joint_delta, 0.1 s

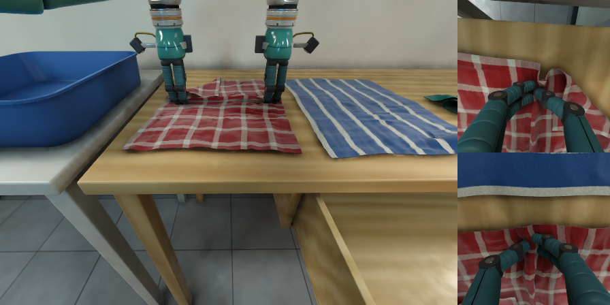R joints 98 31 -76 49 -93 81 39, 633 -101 797, 0 0 -100, -100 -1 0, 3, tips 0 -13 145, 12 3 147, -12 12 146. L joints 85 25 -37 51 -127 96 33, 635 119 798, 1 -1 -100, 100 1 1, 0, tips 0 9 146, 12 -5 147, -12 -8 146. Torso joints 426. Base. Head 0 38. Camera 187 0 973, 79 0 -61, 0 -100 0

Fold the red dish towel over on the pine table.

R499498500497500499498497t500513494i500491495m500490496 L500499499496499497497500t500491496i500506496m500507498 B500500500
